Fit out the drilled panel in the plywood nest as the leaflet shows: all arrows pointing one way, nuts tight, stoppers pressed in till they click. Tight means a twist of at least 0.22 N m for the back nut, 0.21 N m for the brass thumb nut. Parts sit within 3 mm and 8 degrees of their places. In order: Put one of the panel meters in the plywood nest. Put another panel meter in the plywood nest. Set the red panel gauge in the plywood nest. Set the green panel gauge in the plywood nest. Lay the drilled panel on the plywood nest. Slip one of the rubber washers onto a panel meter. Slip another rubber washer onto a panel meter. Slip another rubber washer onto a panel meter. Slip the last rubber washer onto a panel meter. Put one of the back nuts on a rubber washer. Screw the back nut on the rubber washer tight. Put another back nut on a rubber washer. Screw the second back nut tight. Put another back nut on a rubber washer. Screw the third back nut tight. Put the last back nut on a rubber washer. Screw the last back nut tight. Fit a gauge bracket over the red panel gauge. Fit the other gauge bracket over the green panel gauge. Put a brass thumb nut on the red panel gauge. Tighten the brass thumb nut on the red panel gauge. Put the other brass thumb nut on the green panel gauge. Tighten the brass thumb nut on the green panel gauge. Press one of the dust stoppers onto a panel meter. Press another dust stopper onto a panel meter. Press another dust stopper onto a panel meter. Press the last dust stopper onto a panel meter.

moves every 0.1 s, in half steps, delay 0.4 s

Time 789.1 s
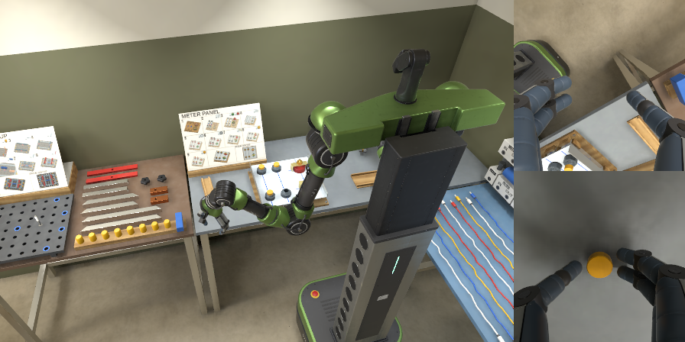C542 R645849674500600500470500404040t500471646i512528647m488528646e657797573 L452805501500600500412500547064t500541645i512460646m488460646e535802505

Rt500505500m500490500
Rt500505500i500495500m500496500
Rt500505500i500495500m500496500
Rt500501500i500499500m500499500
Rt500509497i500493498m500493498
Rt500503500i500497500m500498500
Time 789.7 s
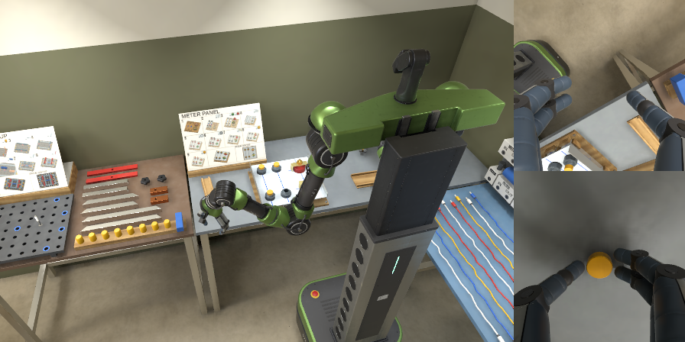C542 R645849674500600500470500404031t500475646i512524647m488523646e657797572 L452805501500600500412500547064t500541645i512460646m488460646e535802505

Rt500507498i500494499m500496499
Rt500514495i500488496m500489497
Rt500520491i500484494m500484495
R503498499t500516493i500486494m500487495
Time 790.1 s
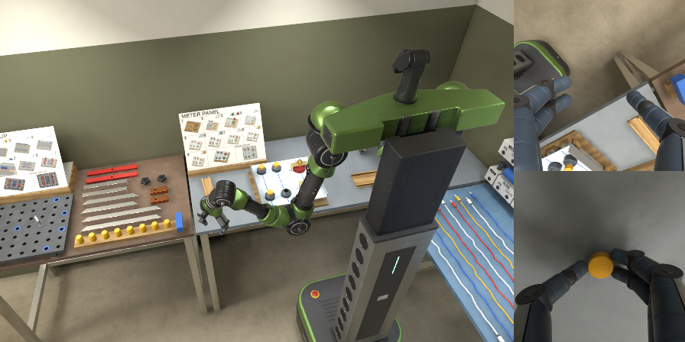C542 R645849674500600500470500404023t500480645i512520646m488520646e657797572 L452805501500600500412500547064t500541645i512460646m488460646e535802505

R503484499t500515494i500486495m500488496
R499466497t500513495i500487495
R483436490499496502500i500487496
R460412481500490500500
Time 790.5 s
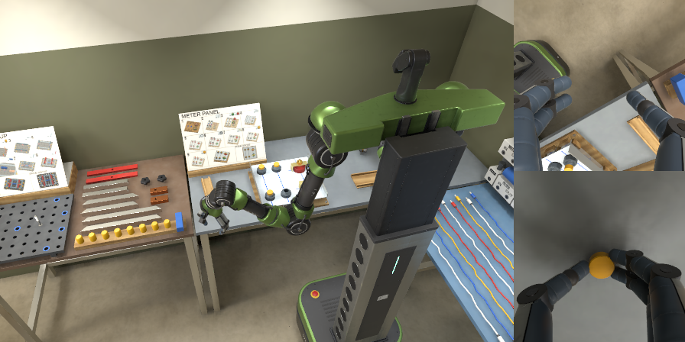C542 R645849674500600500470500404020t500482644i512519646m488519646e657797573 L452805501500600500412500547064t500541645i512460646m488460646e535802505

R433394468500482500500
R412388456500478500500t500513496
R395390445500474500500
R384398437499472502500
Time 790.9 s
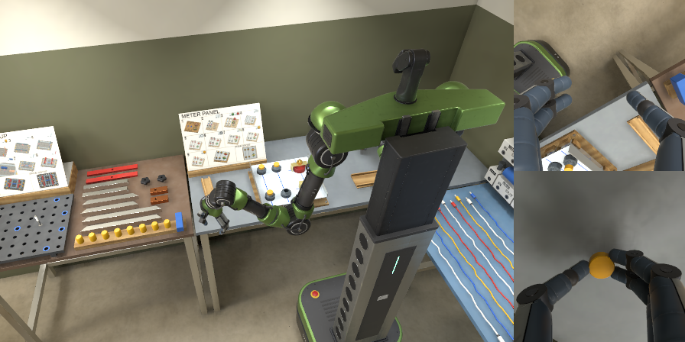C542 R644843673500600500471500404020t500481644i512519646m488519646e656797573 L452805501500600500412500547064t500541645i512460646m488460646e535802505

R377412430499468502500i500488496m500490497
R372428422499466502500t500512496i500489496
R367450415499464502500t500511496i500490496m500491497
R364470411500464500500i500490497
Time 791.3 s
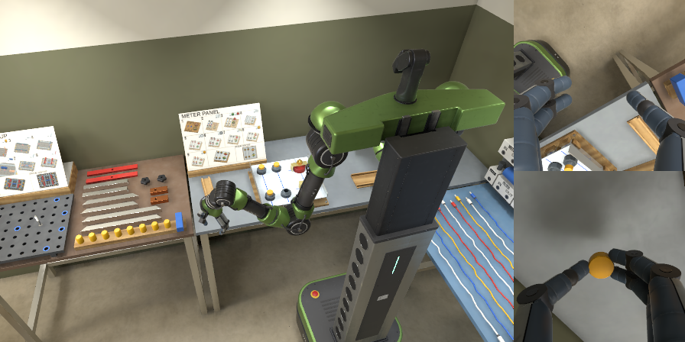C542 R630826667500600500483500401020t500481645i512519646m488519646e653797571 L452805501500600500412500547064t500541645i512460646m488460646e535802505

R364484404500464500500t500510497m500492498
R366492400497464501500
R368496397499464502500
R370498394499464502500
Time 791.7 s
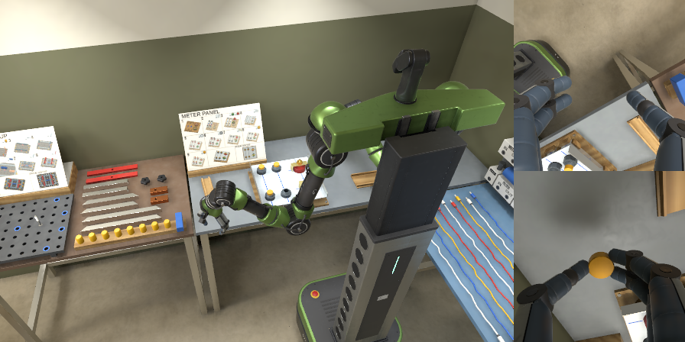C542 R609815655500600501501501400021t500481645i512519646m488519646e647797569 L452805501500600500412500547064t500541645i512460646m488460646e535802505

R374500391499464502500i500491497
R376498388499464502500t500509497
R378498384499464502500i500492497m500493497
R382498382499464502500
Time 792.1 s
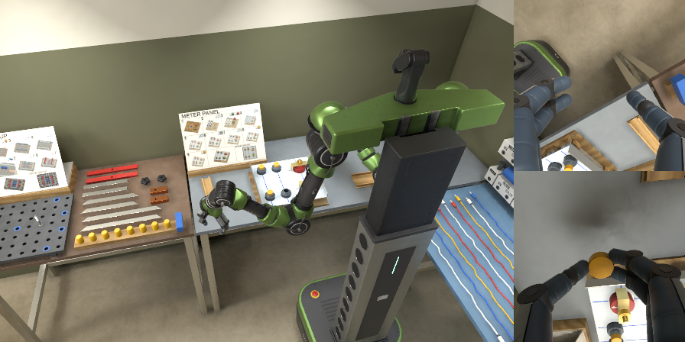C542 R587814640500600500521500402021t500481645i512519646m488519646e641797564 L452805501500600500412500547064t500541645i512460646m488460646e535802505

R385502377499464502500
R387504376499464502500
R391512373500464500500t500511496i500490497m500491497
R395520371500464500500t500512496i500489497
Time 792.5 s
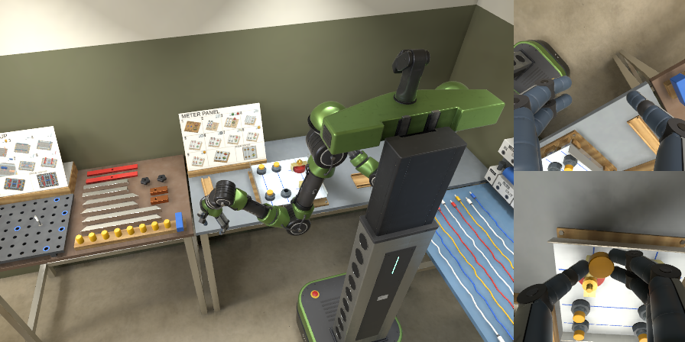C542 R567814622500600500540500408021t500481645i512519646m488519646e636797559 L452805501500600500412500547064t500541645i512460646m488460646e535802505

R400528370499464502500m500490497
R405532370499464502500
R416534379499466502500
R429532391499472502500
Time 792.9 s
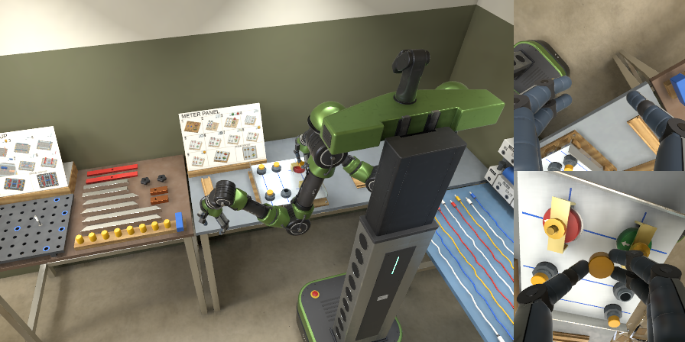C542 R548815603500600501557500418021t500481645i512519646m488519646e630796554 L452805501500600500412500547064t500541645i512460646m488460646e535802505

R452532421499480502500t500511497i500490497m500491498
R471530451499488502500
R486522476t500510497m500492498
Rt500509497i500491497
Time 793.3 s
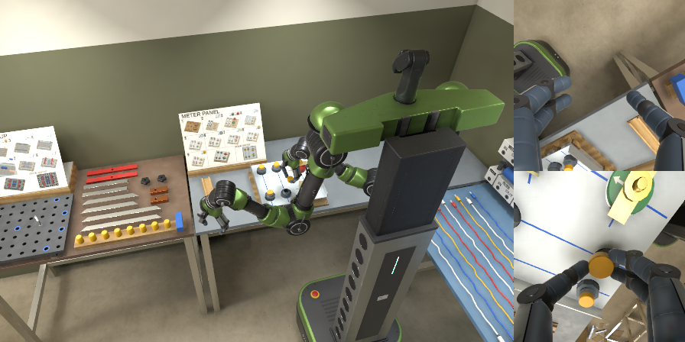C542 R533820583501600501572500431021t500481645i512519646m488519646e624795549 L452805501500600500412500547064t500541645i512460646m488460646e535802505

R500504496499498502500t500508498i500493498m500494498
Rt500507498
Rt500506498i500494498m500495498
Rt500506498m500496498
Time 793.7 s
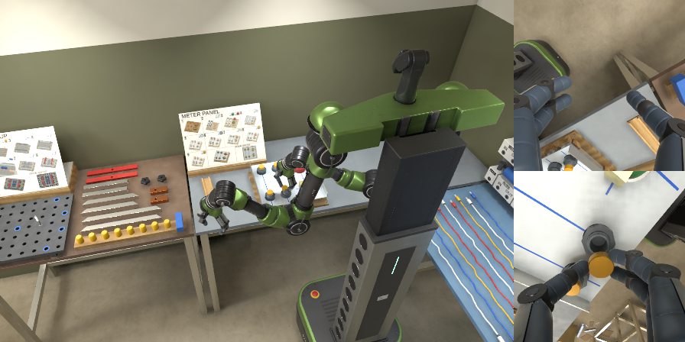C542 R528825575500600500577500436021t500481645i512519647m488519646e622794546 L452805501500600500412500547064t500541645i512460646m488460646e535802505

R504498500t500505498i500495498
R507500504m500496499
R508502507t500507498i500494498m500495499
R508504510t500510497i500491497m500492498
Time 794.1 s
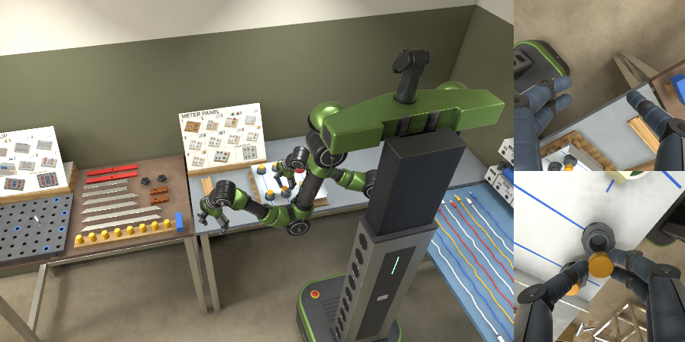C542 R528825574500600500577500436022t500480645i512519647m488519646e622794546 L452805501500600500412500547064t500541645i512460646m488460646e535802505

R508506510t500512496i500490497m500491497
R508506510501500498500
R509506508t500510496
R511506509t500510497i500491497m500492498
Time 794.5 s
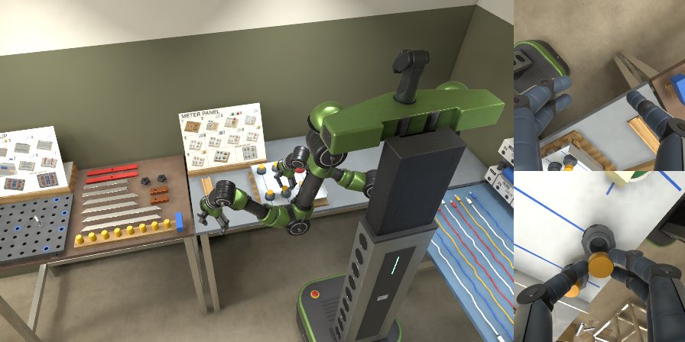C542 R528825575500600500577500436022t500480645i512519646m488519646e623795546 L452805501500600500412500547064t500541645i512460646m488460646e535802505

R509506508
R507508504
R503510502
R503512499t500509497
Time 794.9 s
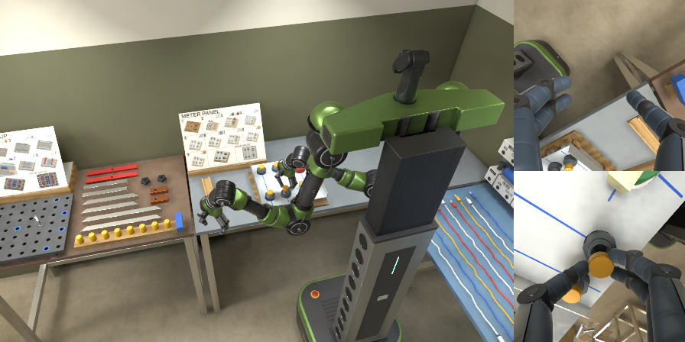C542 R529827577500600500577500436021t500481645i512519646m488519646e623795546 L452805501500600500412500547064t500541645i512460646m488460646e535802505

R503510499
Rt500508498i500492498m500493498
Rm500494498
R503500499i500493498
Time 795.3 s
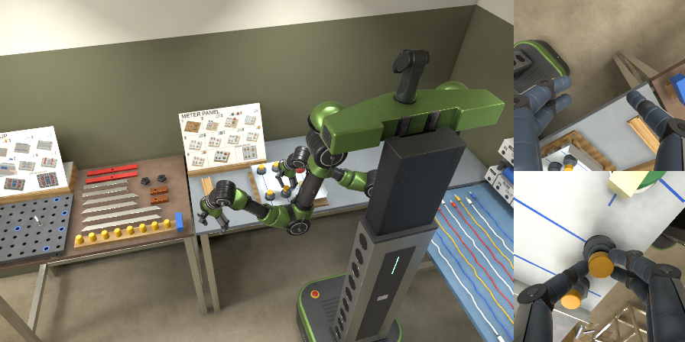C542 R530828578500600500577500436021t500481645i512519646m488519646e624795546 L452805501500600500412500547064t500541645i512460646m488460646e535802505

hold
Rt500507498i500494498m500495498
Rt500508497i500493498m500494498
R503502499t500514495i500488496m500489497
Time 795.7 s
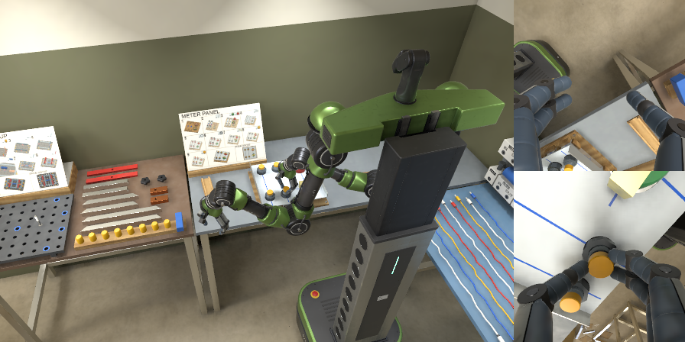C542 R530829578500600500577500436021t500480645i512519646m488519646e625795546 L452805501500600500412500547064t500541645i512460646m488460646e535802505

R501504498t500518492i500485494m500486495
R501508498t500519492i500484494m500485495
R501510498
R503512499t500519492i500483493m500484494
R504512498
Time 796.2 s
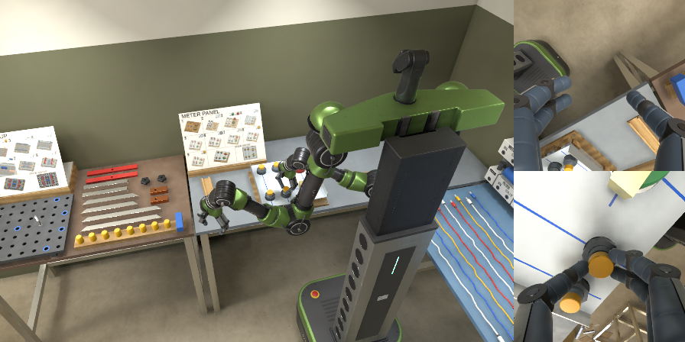C542 R530830578500600500577500436021t500481645i512519646m488519646e625795546 L452805501500600500412500547064t500541645i512460646m488460646e535802505

R504514498
R503516499t500521491i500482493m500483493
R503516499i500481493m500482493
Rt500522490i500480493
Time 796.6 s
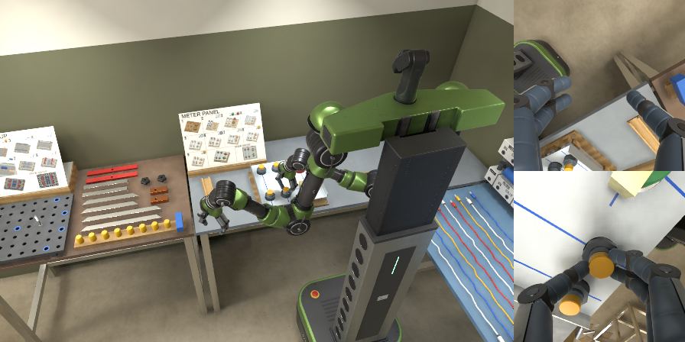C542 R530831578500600500577500436020t500481645i512519646m488519646e625795546 L452805501500600500412500547064t500541645i512460646m488460646e535802505

Rt500523489i500479492m500481493
hold
Rt500524489
Ri500478492m500480492
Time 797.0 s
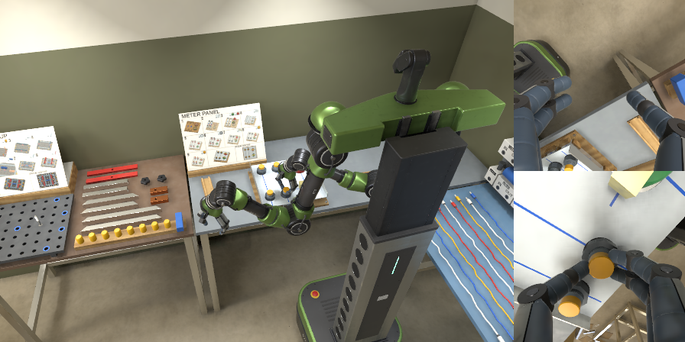C542 R530831578500600500577500436020t500482644i512519646m488518645e625795546 L452805501500600500412500547064t500541645i512460646m488460646e535802505

R504512498
R504506498
R504502498
R504498498
R504496498
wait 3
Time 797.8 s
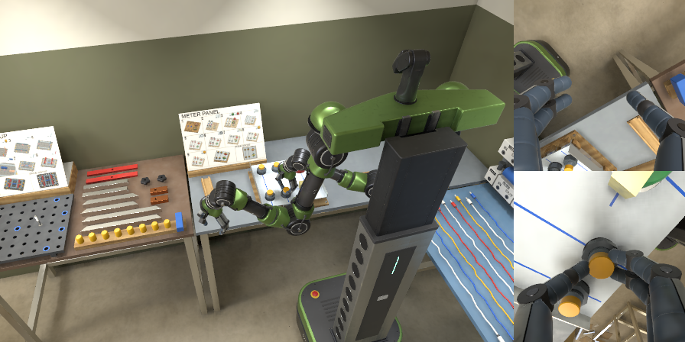C542 R530831578501600500577500436019t500482644i512519646m488518645e625795546 L452805501500600500412500547064t500541645i512460646m488460646e535802505

R501496498t500523490i500480492m500481493
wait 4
Rt500522490m500482493
Rt500512496i500490497m500491497
R503496499t500500501i500499500m500499500
Rt500499500i500501500m500501500
Rt500498500i500502500m500502500
Rt500497499i500503500m500503500
Rt500492500i500508500m500508500
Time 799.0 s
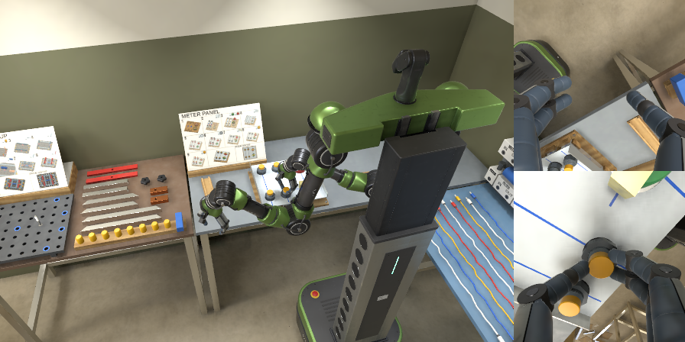C542 R530831578501600500577499436020t500481645i512519646m488518646e625795546 L452805501500600500412500547064t500541645i512460646m488460646e535802505

Rt500484500i500517500m500519500
Rt500485500m500515500
Rt500490500i500510500
Rm500503500
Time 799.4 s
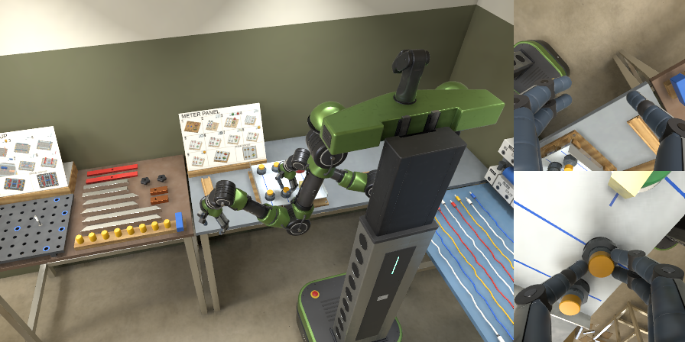C542 R530830578500600500577500436027t500477645i512522647m488522646e625796546 L452805501500600500412500547064t500541645i512460646m488460646e535802505

hold
hold
hold
hold
